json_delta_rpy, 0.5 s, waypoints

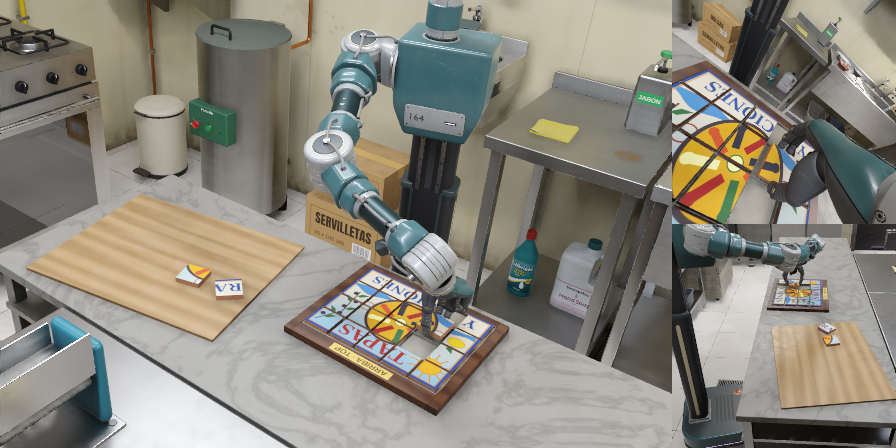R 480 142 46, 0 -1 -100, -96 29 -1, 49, tips 15 15 125, 24 79 125, 6 79 125, -10 43 56, -22 42 51. Base. Camera 1572 273 897, -82 -26 -52, -34 94 6

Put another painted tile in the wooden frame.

{"arm": {"position": {"x": -3.6, "y": -0.8, "z": -8.6}, "rotation": {"roll": 0.2, "pitch": -0.3, "yaw": 0.1}, "grip": 0.36, "thumb": {"thumb_x": 1.2, "thumb_y": 11.0, "thumb_z": -1.0}, "index": {"index_x": -1.1, "index_y": -4.9, "index_z": 0.1}, "middle": {"middle_x": 0.0, "middle_y": -5.0, "middle_z": -1.0}, "ring": {"ring_x": -0.5, "ring_y": -0.5, "ring_z": 0.7}, "little": {"little_x": 0.4, "little_y": 0.0, "little_z": -0.1}}}
